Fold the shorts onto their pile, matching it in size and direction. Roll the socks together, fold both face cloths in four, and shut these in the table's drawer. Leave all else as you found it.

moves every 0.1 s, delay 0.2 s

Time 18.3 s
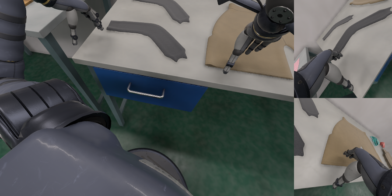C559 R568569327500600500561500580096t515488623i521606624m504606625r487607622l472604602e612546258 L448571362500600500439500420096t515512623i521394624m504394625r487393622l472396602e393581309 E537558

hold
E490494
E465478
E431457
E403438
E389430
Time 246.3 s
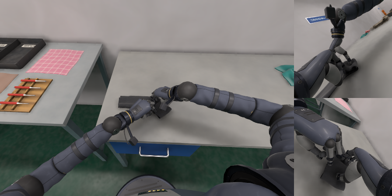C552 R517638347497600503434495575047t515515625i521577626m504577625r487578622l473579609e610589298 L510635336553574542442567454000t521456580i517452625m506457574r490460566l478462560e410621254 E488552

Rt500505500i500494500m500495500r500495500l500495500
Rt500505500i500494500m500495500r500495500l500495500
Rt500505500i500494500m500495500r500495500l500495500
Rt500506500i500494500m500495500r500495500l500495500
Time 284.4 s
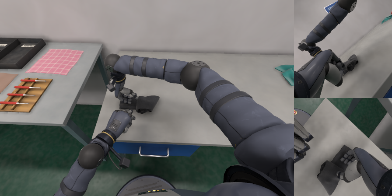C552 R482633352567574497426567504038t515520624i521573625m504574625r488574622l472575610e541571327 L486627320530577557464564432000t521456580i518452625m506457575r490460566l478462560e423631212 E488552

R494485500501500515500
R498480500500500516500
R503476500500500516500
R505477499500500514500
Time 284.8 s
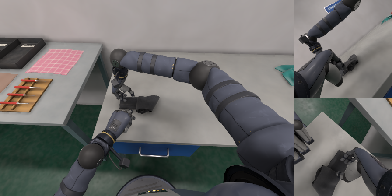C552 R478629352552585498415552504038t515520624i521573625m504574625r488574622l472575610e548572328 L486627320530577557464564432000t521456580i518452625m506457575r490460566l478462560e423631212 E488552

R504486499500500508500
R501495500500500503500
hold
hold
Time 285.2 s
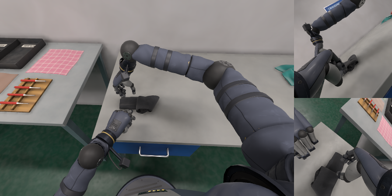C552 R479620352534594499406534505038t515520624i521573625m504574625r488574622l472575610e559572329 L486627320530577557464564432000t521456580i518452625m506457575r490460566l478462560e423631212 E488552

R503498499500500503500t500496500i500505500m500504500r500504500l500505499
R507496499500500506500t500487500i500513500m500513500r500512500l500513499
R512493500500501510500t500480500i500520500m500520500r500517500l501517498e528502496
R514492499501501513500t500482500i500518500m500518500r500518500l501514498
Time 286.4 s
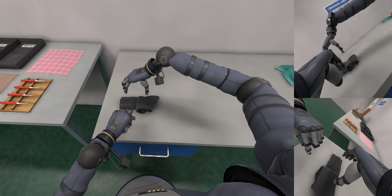C552 R490617351490599501401490507084t515498624i521596626m504596625r488596621l473594607e588580319 L486627320530577557464564432000t521456580i518452625m506457575r490460566l478462560e423631212 E488552

R510503500501501511500
R507503499500501507500
R503502500500500504500
hold
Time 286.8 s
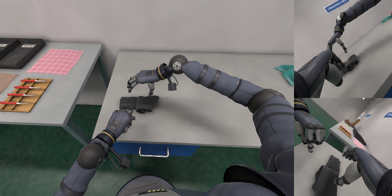C552 R494618351472596502404472507084t515498624i521596626m504596625r488596621l473594607e598586311 L486627320530577557464564432000t521456580i518452625m506457575r490460566l478462560e423631212 E488552

hold
hold
R502503498t500504500i500497500m500496500r500496500l499500500
R503508497500500501500t500504501i500499500m500499500
R505513497t500509501i500496501m500498500
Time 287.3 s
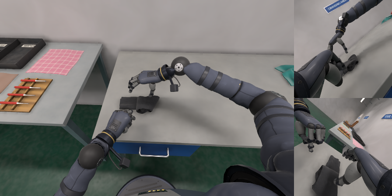C552 R494618351469595502405469507084t515498624i521596626m504596625r488596621l473594607e599587310 L486627320530577557464564432000t521456580i518452625m506457575r490460566l478462560e423631212 E488552

R506516498500499502500t500501500i500501500
R504517498t500505500i500497500m500498500
R502518498500499501500t500509500i500495500m500497500
R501519499t500498500i500502500m500500499
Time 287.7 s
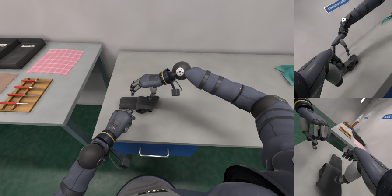C552 R496624350468595502406467507074t515504625i521593626m504594625r488593621l473591608e601589307 L486627320530577557464564432000t521456580i518452625m506457575r490460566l478462560e423631212 E488552

R500518500i500501500m500499500
R500514500i500501499m500501500
R500510500t500497499e500501499
hold
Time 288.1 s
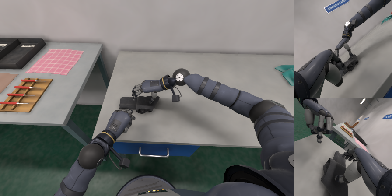C552 R497631350467594502406467506071t515507625i521593626m504592625r488593621l473591608e600593305 L486627320530577557464564432000t521456580i518452625m506457575r490460566l478462560e423631212 E488552

hold
R500500499t500499500
hold
Rt500504500i500495500m500497500r500496500l500496501
R500500500t500512500i500487500m500488500r500488500l500487501
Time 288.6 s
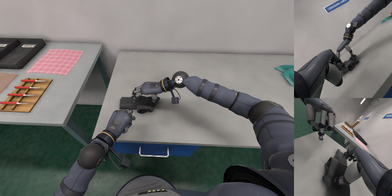C552 R497634349467594502406467506076t515502624i521592625m504593625r488593621l473592608e600593305 L486627320530577557464564432000t521456580i518452625m506457575r490460566l478462560e423631212 E488552

Rt500512500i500487500m500488500r500487500
Rt500512500i500487500m500488500r500488500
Rt500510500i500488500m500488500r500488500l499492499
Rt500510500i500488500m500488500r500488500l500490500
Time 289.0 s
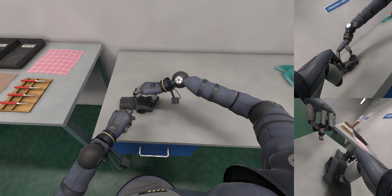C552 R497634349467594502406467506056t515511624i521581625m504583625r488582621l473579610e600593305 L486627320530577557464564432000t521456580i518452625m506457575r490460566l478462560e423631212 E488552

Rt500509500i500488500m500488500r500488500l500489500
Rt500510500i500488500m500488500r500488500l500488500
Rt500510500i500495500m500489500r500493500l500495500
Rt500511500i500495500m500494500r500495500l500494500
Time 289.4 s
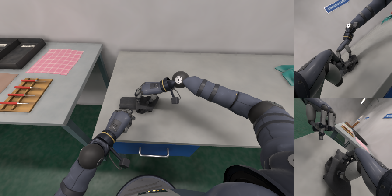C552 R497634349467594502406467506027t515524625i521564625m504567626r488566622l473567609e600593305 L486627320530577557464564432000t521456580i518452625m506457575r490460566l478462560e423631212 E488552

Rt500501499m500499499r500494500l500494500
Rt500505498i500493499m500498499r500492500l500492500
Rt501509497i500492498m500496499r500492500l500493500
Rt501509498
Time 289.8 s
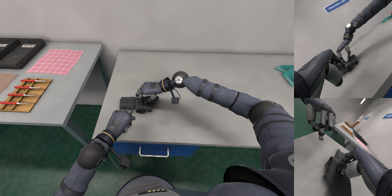C552 R497634349467594502406467506011t515533624i521558626m504559625r488557622l472558610e600593305 L486627320530577557464564432000t521456580i518452625m506457575r490460566l478462560e423631212 E488552

hold
Ri500498500m500498500
Rr500499500l500499500
Rt500503499i499497499m500498500l500498500
Rt500501500i499498499r500498500
Rt500499501i500499500
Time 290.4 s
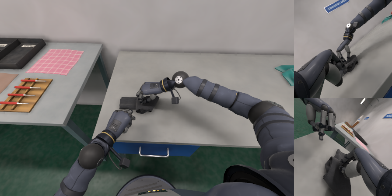C552 R497634349467594502406467506000t516540622i521551624m504554624r488550622l472552610e600593305 L486627320530577557464564432000t521456580i518452625m506457575r490460566l478462560e423631212 E488552

Rt500498501
Rm500501500l501499500
Rr500499500
Rt500499500
Rt500498501m500500501
Ri500500501
hold
Rm500499500r500499500l500499500
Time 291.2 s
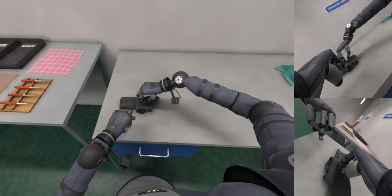C552 R497634349467594502406467506000t515537623i521551625m504554625r488548622l473550610e600593305 L486627320530577557464564432000t521456580i518452625m506457575r490460566l478462560e423631212 E488552

Rt500502499i500498499m500498499
R499499500500500498500t500507498i500496498m500497499
R499498500500500495500t501511497i499494498m500496499
R498497500500499491500t501513496i499494498m500497499
